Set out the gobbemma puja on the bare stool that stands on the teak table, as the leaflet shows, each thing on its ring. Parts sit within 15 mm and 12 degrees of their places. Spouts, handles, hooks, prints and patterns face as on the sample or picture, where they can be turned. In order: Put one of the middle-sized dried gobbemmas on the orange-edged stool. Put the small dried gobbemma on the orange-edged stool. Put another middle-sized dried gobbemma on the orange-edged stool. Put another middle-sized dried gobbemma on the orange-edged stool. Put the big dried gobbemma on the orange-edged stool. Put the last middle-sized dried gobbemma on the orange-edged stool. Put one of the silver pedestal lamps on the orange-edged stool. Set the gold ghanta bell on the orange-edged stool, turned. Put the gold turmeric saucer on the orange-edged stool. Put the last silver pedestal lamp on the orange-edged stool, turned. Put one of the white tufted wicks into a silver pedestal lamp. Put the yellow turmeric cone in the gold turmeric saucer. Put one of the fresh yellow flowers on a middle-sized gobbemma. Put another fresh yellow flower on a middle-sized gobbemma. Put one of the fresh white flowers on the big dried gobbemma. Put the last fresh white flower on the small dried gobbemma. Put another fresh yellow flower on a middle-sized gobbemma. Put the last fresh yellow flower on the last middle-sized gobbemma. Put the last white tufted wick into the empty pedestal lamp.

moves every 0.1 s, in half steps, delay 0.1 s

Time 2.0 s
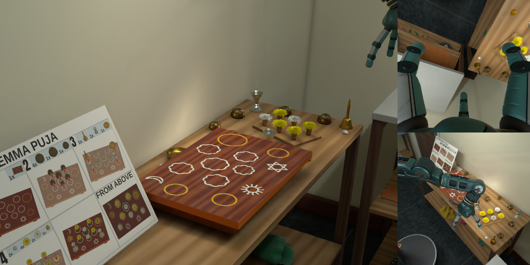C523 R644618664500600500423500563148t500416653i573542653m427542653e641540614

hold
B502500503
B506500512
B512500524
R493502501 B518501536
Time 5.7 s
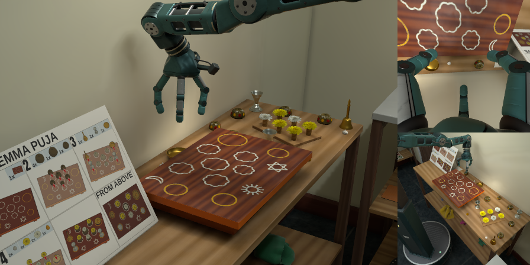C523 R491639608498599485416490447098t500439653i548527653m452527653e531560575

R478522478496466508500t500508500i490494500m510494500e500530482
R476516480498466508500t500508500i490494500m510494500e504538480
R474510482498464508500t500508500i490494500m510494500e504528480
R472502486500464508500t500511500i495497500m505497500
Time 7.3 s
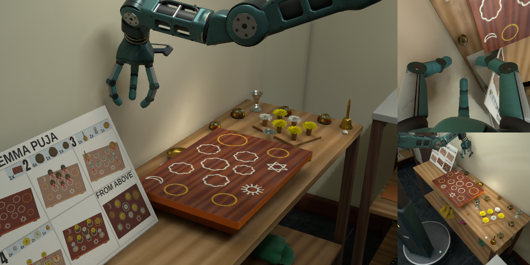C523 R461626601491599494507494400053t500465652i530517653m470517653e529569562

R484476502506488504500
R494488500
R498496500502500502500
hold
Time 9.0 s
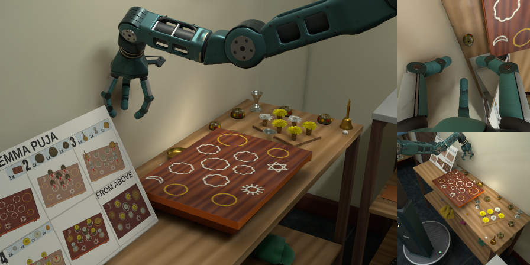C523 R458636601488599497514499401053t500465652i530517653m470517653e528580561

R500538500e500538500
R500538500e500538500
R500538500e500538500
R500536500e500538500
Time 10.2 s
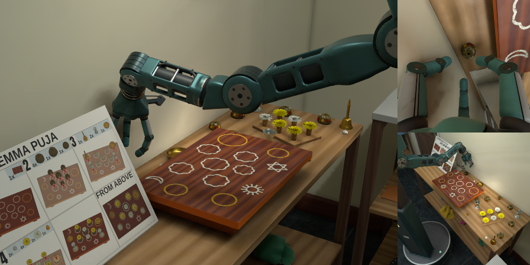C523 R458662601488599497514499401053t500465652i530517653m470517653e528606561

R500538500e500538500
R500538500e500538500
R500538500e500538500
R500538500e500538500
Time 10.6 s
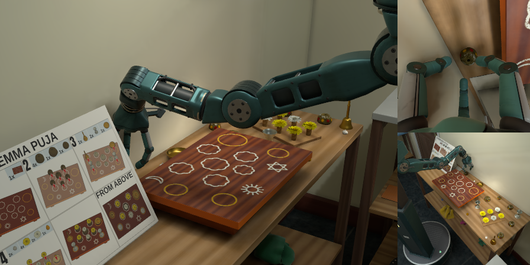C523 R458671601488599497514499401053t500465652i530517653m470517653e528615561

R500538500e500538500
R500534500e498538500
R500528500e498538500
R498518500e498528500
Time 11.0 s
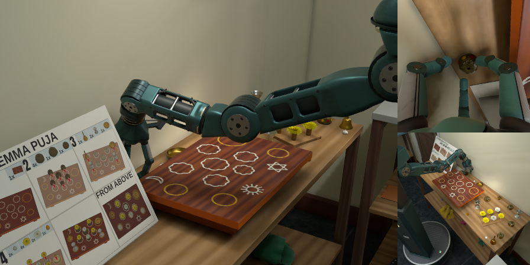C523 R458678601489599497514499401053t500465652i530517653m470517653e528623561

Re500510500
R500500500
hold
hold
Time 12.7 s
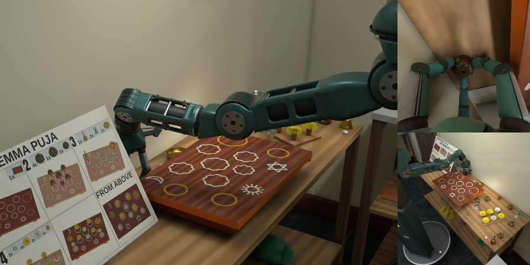C523 R458683598496600496515497401040t500471653i523513653m476514653e525621560

R504456500i493496497m508495497
R512438500502502502500m508495497
R530428498502504502500t500507498
R548428495504508500500t500508497i492495496m510494496
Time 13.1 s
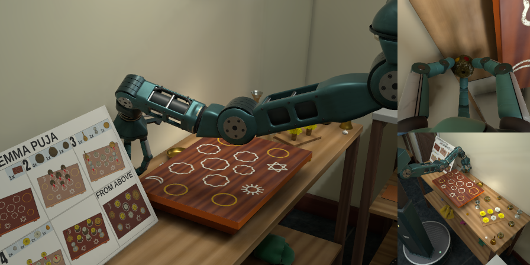C523 R460672598494600498514498401039t500471653i523513652m476514653e526624559

R568444493504510500500t500509497i491494496m511493495
R582462493504510500500i490494496m512493495
R592478493504510500500t500509497
R594488493504510500500m511493495
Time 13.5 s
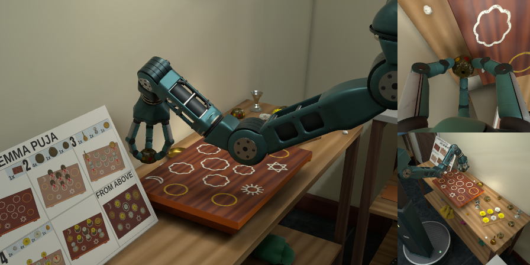C523 R475661596493600502507502400039t500471652i523513652m476514652e532635558

R584498493502508500500m511493495
R566506493502506498500
R540514497
R520516500
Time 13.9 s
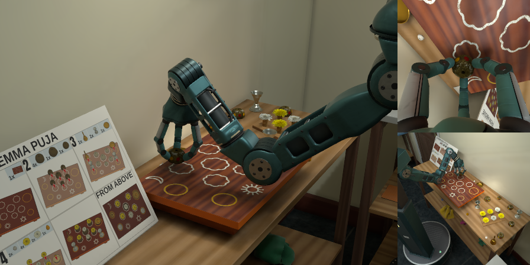C523 R491661594492600504501504400039t500471652i523513652m476514652e541647556

R506510500
R502504500
Rm511492496
Ri490494496m511492496
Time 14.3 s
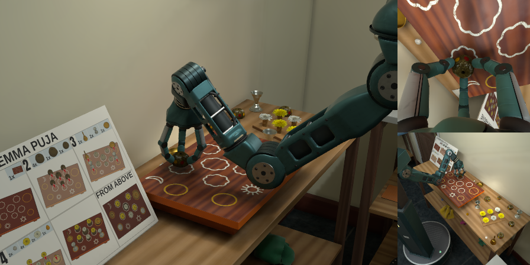C523 R493663594493600504501504400039t500471652i523513652m476514652e543649556

R500502500m511492495
R500508502m511492495
R502514504m511492495
R502514504m511492495
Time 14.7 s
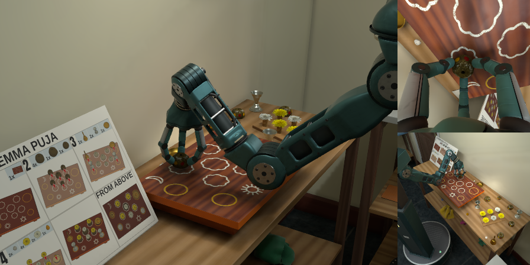C523 R493664595493600504501504400039t500471652i523513652m476514652e544650556

R502514502t500507498i493495497m508494497
R502510500t500502499i497498499m503498499
R500506498t500499500i501500500m499500500
Rt500499500i501501500m499501500
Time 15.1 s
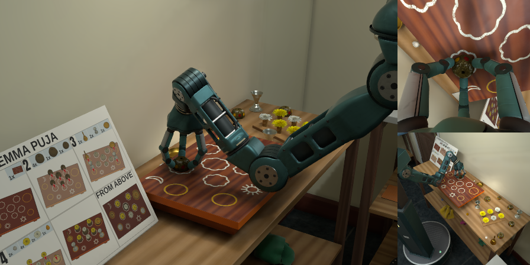C523 R493666595493600504501504400040t500470653i523513652m475514653e545651555

Rt500498500i502501500m499501500
R500502500t500498500i502501500m498501500
Rt500495500i507504500m494503500
Ri508505500
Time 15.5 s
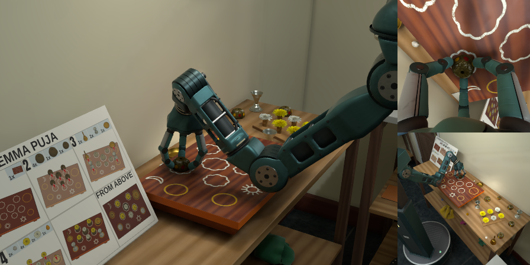C523 R493667595493600504501504400045t500468653i525514652m473515653e545651555

Ri506503500
hold
R500492500e500494500
R500480500e500480500
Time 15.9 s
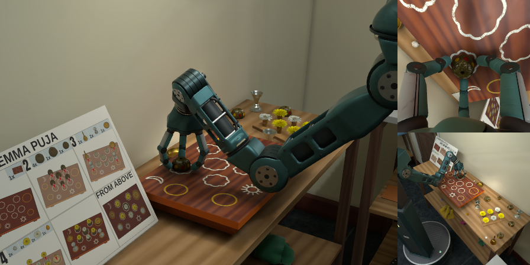C523 R493666595493600504501504400056t500464653i532518652m469518653e545651555

R500464500e500466500
R500454500e498458502
R500450500e498456502
R500454500e498458500
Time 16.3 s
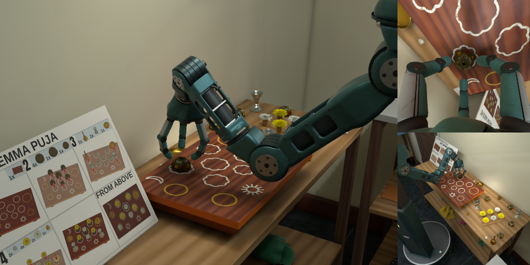C523 R493658595493600504501504400056t500464653i532518652m469518653e545644556

R500460500e500460500
R500462500e502462500
R500460500e502460500
R500458500e500460500
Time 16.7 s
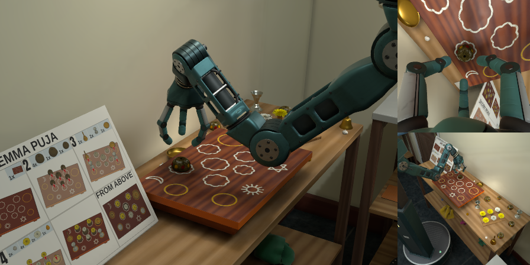C523 R493647595493600504501504400056t500464653i532518652m469518653e544633556

R500462500e502462500
R500464500e502462500
R500470500e506464498
R500482500e506476498
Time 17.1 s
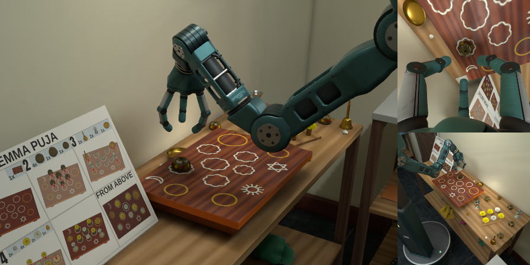C523 R493640595493600504501504400056t500464653i532518652m469518653e545626556

hold
hold
hold
hold
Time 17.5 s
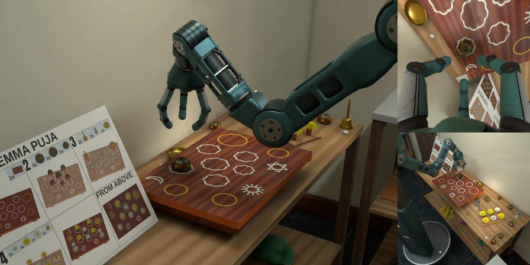C523 R493639595493600504501504400056t500464653i532518652m469518653e545623555

hold
R500496494500496500500t500502499i499500500m502499499
R498492488500492500500t500505499i495497499m506496498
R498490484500486498500t500502500i499499500m502499500
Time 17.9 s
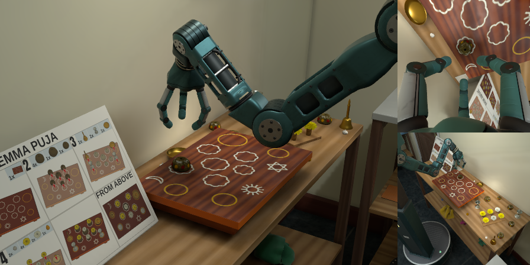C523 R493638594493600504503504400054t500465652i532518652m470518652e545623555

R496490482498478496500t500501500i498499500m502499500
R496490478498470496500t500499501i500500501m498501501
R496488476498466494500
R496494476498466494500t500499500
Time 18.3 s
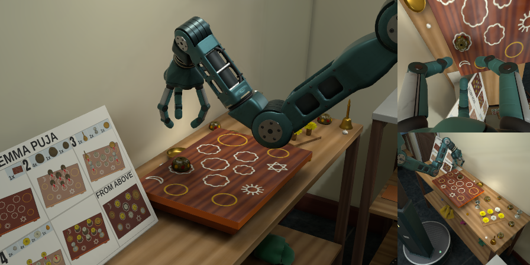C523 R492636589496600501525502403051t500467653i529517653m471517652e545623554

R494502476498466496500
R496512482500470496500
R498518490500476496500
R500520496498486498500
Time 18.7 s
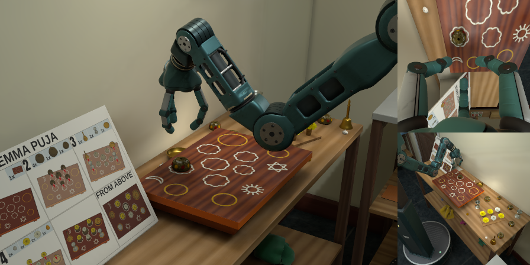C523 R492637586499600501545501410051t500466652i529517653m471517653e545624553

R502520498498494498500
R500512500
R498504500
hold
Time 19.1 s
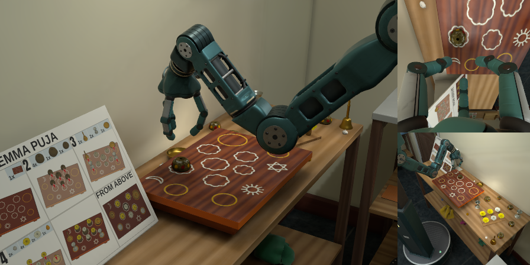C523 R492641585501600500549499413051t500466652i529517653m471517653e547626552

hold
hold
B500500505
B500500514
B500500525
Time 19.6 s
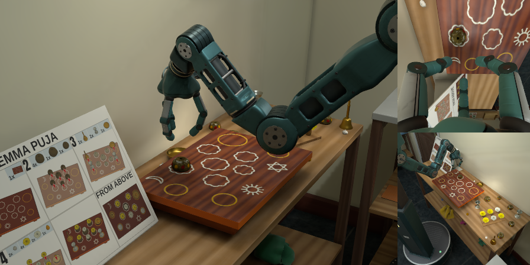C523 R491641584500600500549500413051t500466652i529517653m471517653e547626552

R500500496 B500500535
B500500544
B500500553
B500500560
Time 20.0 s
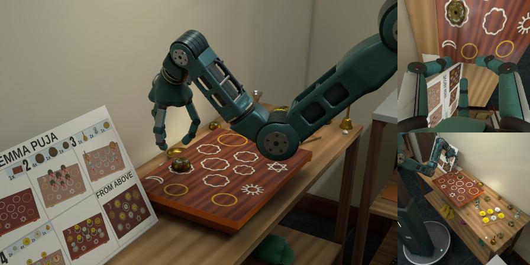C523 R486641569500600500559500419051t500466652i529517653m471517653e546626545

R500498498 B500500566
B500500570
B500500574
B500500578
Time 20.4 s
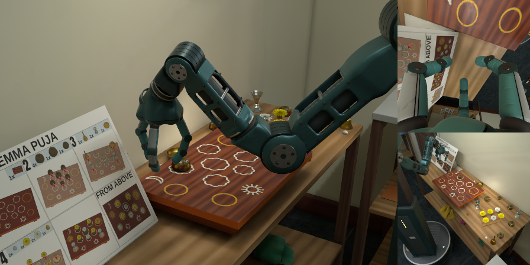C523 R482641536501600500576500435051t500466652i529517653m471517653e545626525

R500500500 B500500580
B500500580
B500500578
B500500575
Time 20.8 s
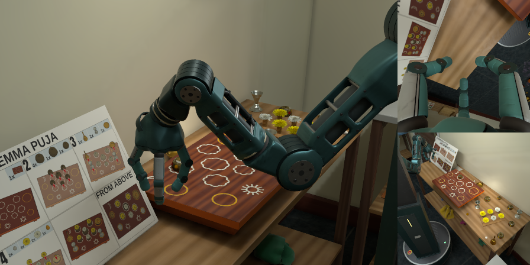C523 R485641507501600500588500453051t500466652i529517653m471517653e548626512

R500500500 B500500571
B500500566
B500500560
B500500553
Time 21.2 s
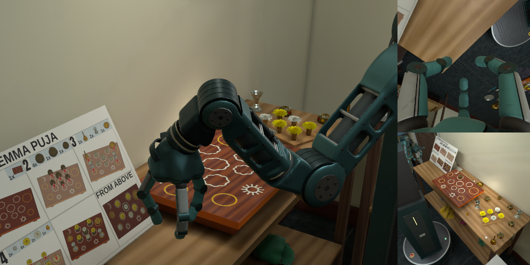C523 R494641479500600500596500473051t500466652i529517653m471517653e555626497

B500500545
R500500503 B500500536
B500500526
B500500516
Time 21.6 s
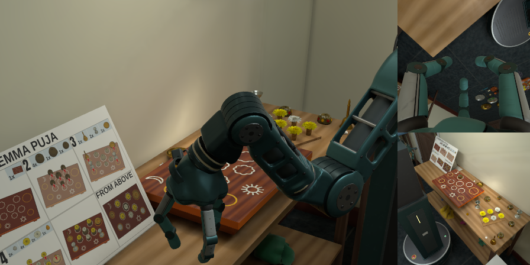C523 R502641463500600500599500486051t500466652i529517653m471517653e561626488

R497500502
B494500500
B483500499
B471500499
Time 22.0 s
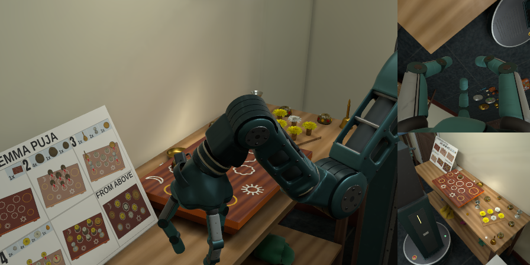C523 R503641462501600501599499488051t500466652i529517653m471517653e563626487

R506494508498500501500 B461500500
B452500500
B445500500
B440500499
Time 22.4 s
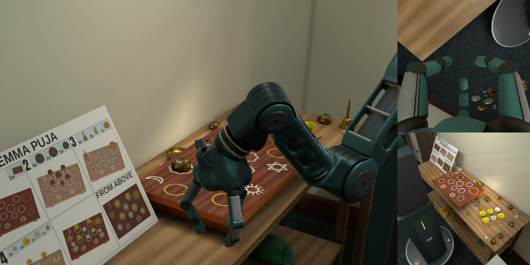C523 R514641478500600500599500487051t500466652i529517653m471517653e571626501

B436500499
B435500499
B437500499
B440500499
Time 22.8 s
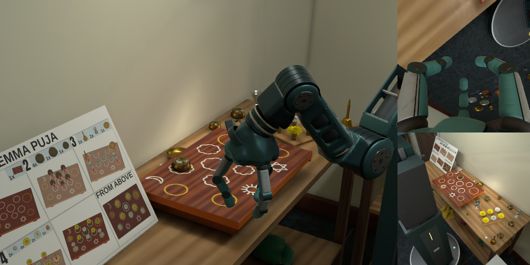C523 R530641506500600500599500487051t500466652i529517653m471517653e590626531

B445500500
B453500500
B462500500
B473500500
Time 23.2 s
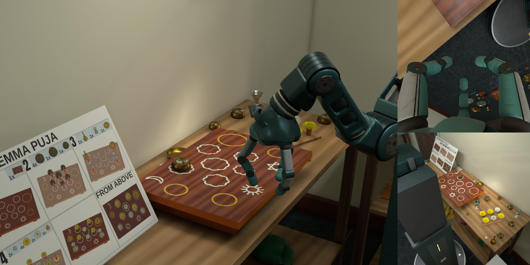C523 R542640524500600500599500487051t500466652i529517653m471517653e601626549

B484500500
B494500499
B500500495
B501500489
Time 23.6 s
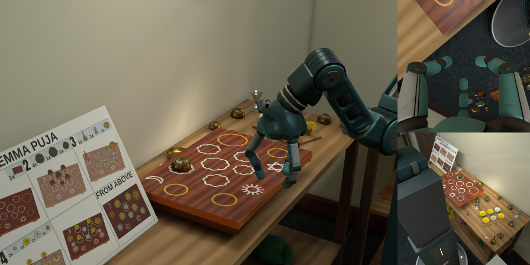C523 R544641528500600500599500487051t500466652i529517653m471517653e603626552

B500500482
R501498502 B500500475
R501498504 B500500468
B500500462
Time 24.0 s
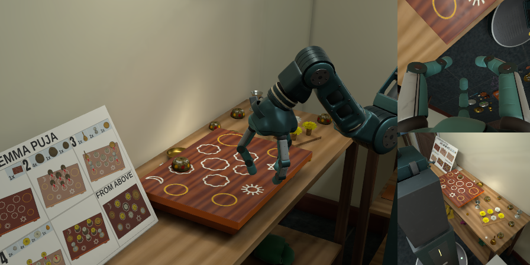C523 R539641534500600500598500481051t500466652i529517653m471517653e601626555

B500500456
B500500450
B500500445
B500500440
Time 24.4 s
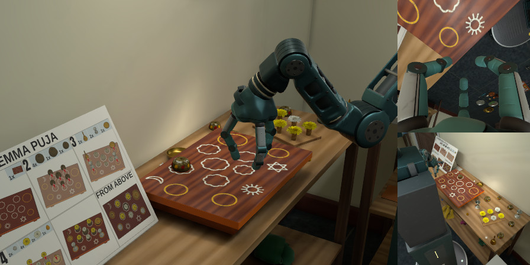C523 R531641552500600500594500467051t500466652i529517653m471517653e595626563

B500500436
R499500502 B500500432
B500500428
B500500424
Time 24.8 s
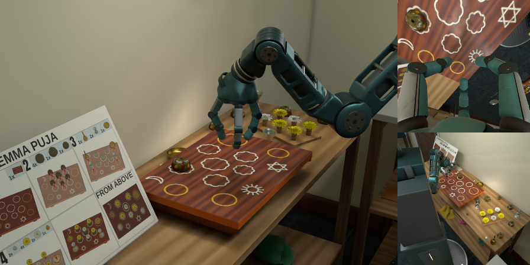C523 R524641583500600500584500446051t500466652i529517653m471517653e588626581

B500500421
B500500420
B500500418
B500500417
